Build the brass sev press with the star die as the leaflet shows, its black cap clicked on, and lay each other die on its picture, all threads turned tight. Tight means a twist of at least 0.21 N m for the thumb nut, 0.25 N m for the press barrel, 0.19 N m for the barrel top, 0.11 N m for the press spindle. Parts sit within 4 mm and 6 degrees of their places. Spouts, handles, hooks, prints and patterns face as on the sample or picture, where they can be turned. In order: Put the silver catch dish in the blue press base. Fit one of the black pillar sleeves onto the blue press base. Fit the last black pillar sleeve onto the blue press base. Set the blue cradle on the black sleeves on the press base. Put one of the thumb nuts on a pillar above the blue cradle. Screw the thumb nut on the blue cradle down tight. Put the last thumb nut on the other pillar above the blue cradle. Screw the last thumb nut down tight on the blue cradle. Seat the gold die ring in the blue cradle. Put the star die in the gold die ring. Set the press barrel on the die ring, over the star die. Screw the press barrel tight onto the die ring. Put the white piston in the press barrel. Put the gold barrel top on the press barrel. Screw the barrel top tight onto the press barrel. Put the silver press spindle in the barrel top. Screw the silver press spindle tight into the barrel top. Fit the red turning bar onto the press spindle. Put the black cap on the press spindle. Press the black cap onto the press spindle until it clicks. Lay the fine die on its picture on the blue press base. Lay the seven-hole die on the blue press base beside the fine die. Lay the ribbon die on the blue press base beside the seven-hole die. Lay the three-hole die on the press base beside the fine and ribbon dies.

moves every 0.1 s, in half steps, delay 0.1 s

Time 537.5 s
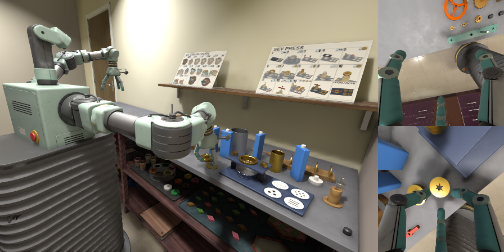C518 R528597428517596524445529422048t500468646i528516646m473516647e493541347 L365535569500600500588500453142t500582647i571459647m429459647e313493524

R507484513468500521500
R505486511473500518500
R504488507480500513500
R501492504
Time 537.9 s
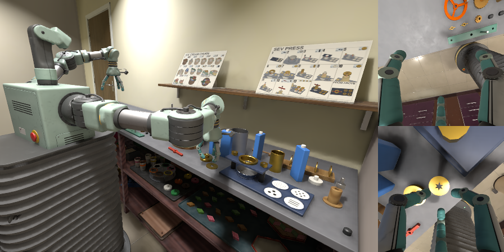C518 R529595430503600505442506418048t500468646i528516646m473516647e501540362 L365535570500600500588500453142t500582647i571459647m429459647e313493524

R500494500495500503500
hold
hold
hold
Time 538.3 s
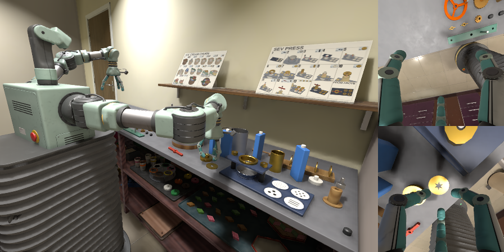C518 R530594430500600500442500418048t500468646i528516646m473516647e502540366 L364535569500600500588500453142t500582647i571459647m429459647e313493524

R505520503
R510540506502500498500
R511552506
R509546504
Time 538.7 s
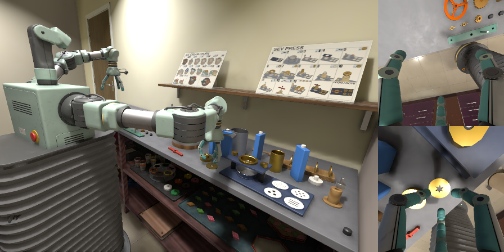C518 R531598431500600500443500418048t500468646i528516646m473516647e502540366 L364535569500600500588500453142t500582647i571459647m429459647e313493524

R502528502
hold
hold
hold
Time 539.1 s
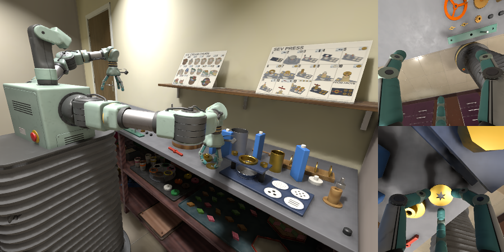C518 R532604431500600500443500418048t500468646i528516646m473516647e502541367 L365535569500600500588500453142t500582647i571459647m429459647e313493524

hold
R498498498
R498504498
R498508498
R498510500
R498506500
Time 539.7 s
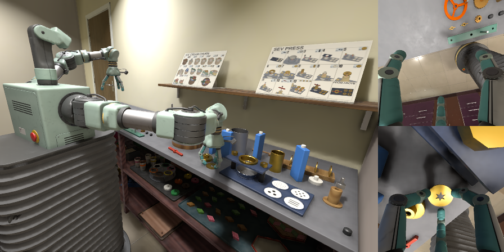C518 R532604431500600500443500418048t500468646i528516646m473516647e502541367 L364535569500600500588500453142t500582647i571459647m429459647e313493524

hold
hold
Rt500503500i497498500m503498500
Ri496498500m504497500
Rt500504500i500501500
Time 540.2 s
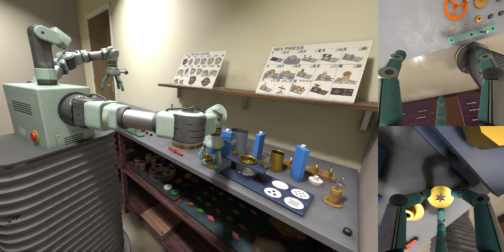C518 R532605431500600500442500418047t500469646i528516646m473516646e502542367 L364535569500600500588500453142t500582647i571459647m429459647e313493524

Rt500499500i499500500m500499500
R498502498t500503499i494497498m505497498
Rt500504499i491495498m507495498
hold
Ri493496498
R500500500m506497498
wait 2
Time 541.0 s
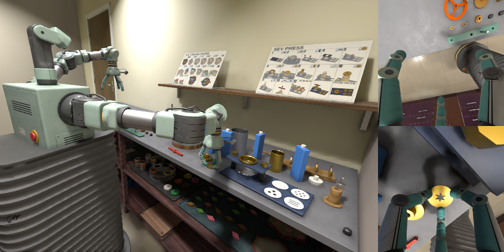C518 R532605431500600500442500418041t500472646i525514646m476514646e502542367 L364535569500600500588500453142t500582647i571459647m429459647e313493524

hold
R498476498500504500500
R499446496500508500500
R504410491500516502500
R513388483501526504500
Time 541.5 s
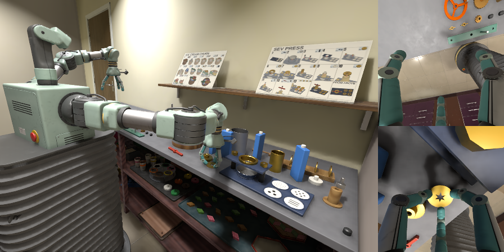C518 R532602431500600500441500419041t500471646i525514646m476514646e502541367 L365535570500600500588500453142t500582647i571459647m429459647e313493524

R531382473501536504500
R553388464500544502500
R578412456500550500500
R598438452498552498500
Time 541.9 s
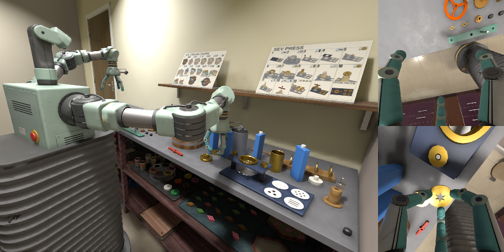C518 R537584427498600501427499432041t500471646i525514646m476514646e502538367 L364535569500600500588500453142t500582647i571459647m429459647e313493524

R604472450498548498500
R600494453497542497500
R582508461497534497500
R563510472497526495500
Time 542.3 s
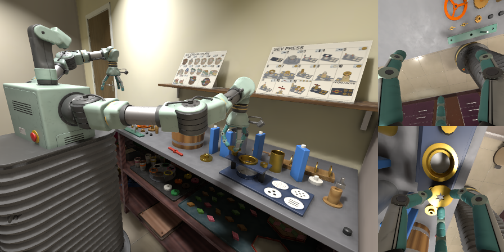C518 R555577419498600501410499456041t500471646i525514646m476514646e504535373 L365535569500600500588500453142t500582647i571459647m429459647e313493524

R535506482
R514502491
R502498498500502498500
hold
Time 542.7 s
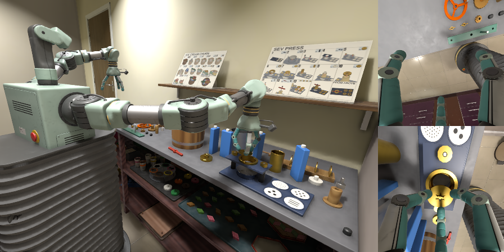C518 R563578415500600500406500467041t500471646i525514646m476514646e505535378 L365535570500600500588500453142t500582647i571459647m429459647e313493524

hold
hold
hold
R504502489502492500500
R512510479502488502500
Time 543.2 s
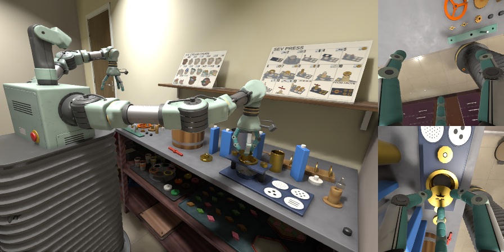C518 R563579415501600499406500467041t500471646i525514646m476514646e505535378 L365535569500600500588500453142t500582647i571459647m429459647e313493524

R513516475502486502500
R510516481500490500500
R504514491500494500500
R499510496
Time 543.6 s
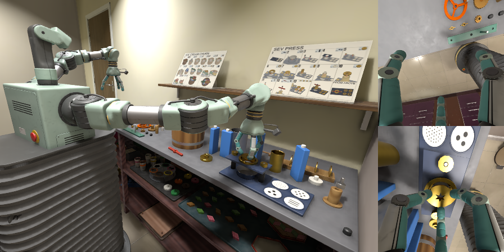C518 R566582412500600500408500460041t500471646i525514646m476514646e505536378 L365535569500600500588500453142t500582647i571459647m429459647e313493524

hold
R496500499
hold
hold
hold
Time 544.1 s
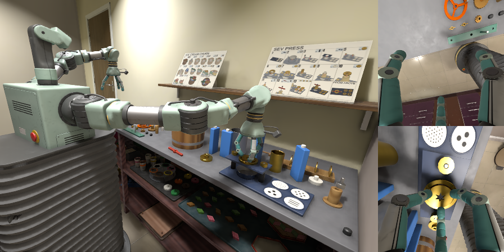C518 R566583412500600500408500460041t500471646i525514646m476514646e505536377 L365535569500600500588500453142t500582647i571459647m429459647e313493524

hold
Rt500501500i497498499m503499499
Rt500496500i503502500m497502500
Rt500492500i507504500m493504500
Rt500492500m492505500
hold
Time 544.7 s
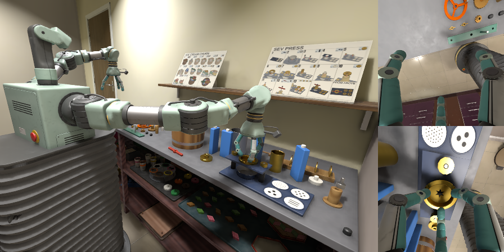C518 R566583412500600500408500460050t500466646i529516646m472516646e505536377 L364535569500600500588500453142t500582647i571459647m429459647e313493524

hold
hold
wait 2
R496472501500498500500t500493500i507504500m493503500 L486498485
R489450507500492500500 L474498473
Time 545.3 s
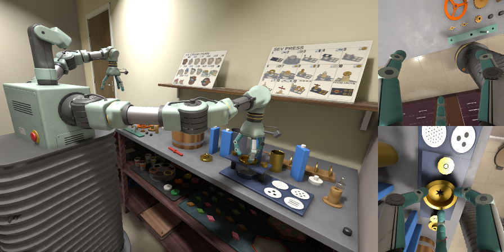C518 R566583412500600500408500460058t500463646i532518646m468519646e505536377 L364535569500600500588500453142t500582647i571459647m429459647e313493524

R469434527500472500500 L458498458
R445434549500450498500 L450498452
R427438569500430498500 L452498451
R419442577500420500500 L460498458
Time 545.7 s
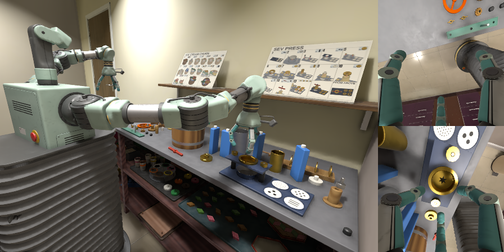C518 R561573417500600500418500443072t500456646i538522646m462522646e505533378 L358535563500600500588500453142t500582647i571459647m429459647e304493523

R416446582500416502500e500468516 L475498473
R416448582500416502500e498464521
R416446582500418500500e498458527
R416446582500418500500e498458535
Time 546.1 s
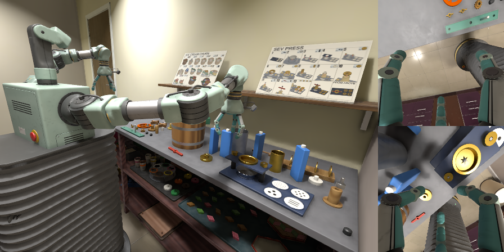C518 R547564431500600500455500411072t500456646i538522646m461522646e505529379 L354535558500600500588500453142t500582647i571459647m429459647e296493521

R415444580500418500500 L496498499
R413444581500416502500
R413446581500416502500
R416446582500416502500
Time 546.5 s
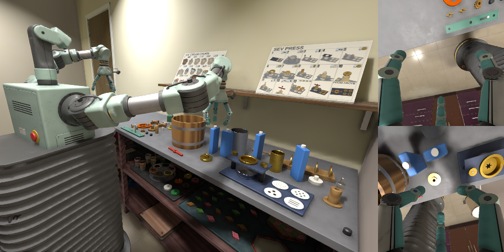C518 R532555446500600500503500400072t500456646i538522646m461522646e504521385 L354535558500600500588500453142t500582647i571459647m429459647e297493521

R419448579500420500500
R422450575500426500500
R432458562500436500500
R445466549500448500500
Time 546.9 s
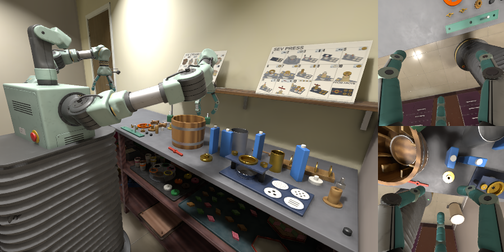C518 R519547460500600499549499413072t500456646i538522646m461522646e503513394 L354535559500600500588500453142t500582647i571459647m429459647e297493521

R466478530502468500500
R485488514502484502500
hold
hold
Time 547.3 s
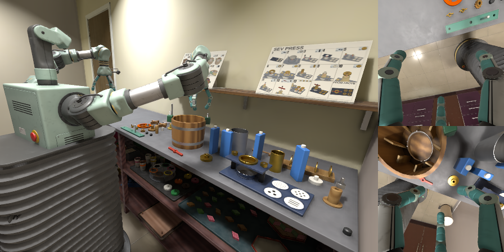C518 R513544465500600500565500424072t500456646i538522646m461522646e501509400 L354536559500600500588500453142t500582647i571459647m429459647e296493521

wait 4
L498498498
hold
hold
B501497499
B503490497
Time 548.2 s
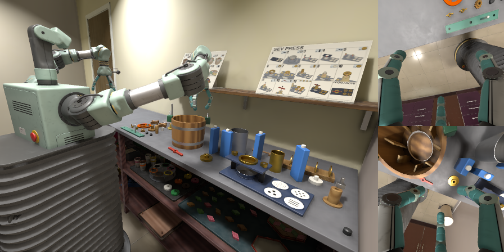C518 R514544465499600500565500424072t500456646i538522646m461522646e501509400 L354535559500600500588500453142t500582647i571459647m429459647e296493521

L500498498 B506479494
R505500497500500500500 B509467491
B512455488
B515446485
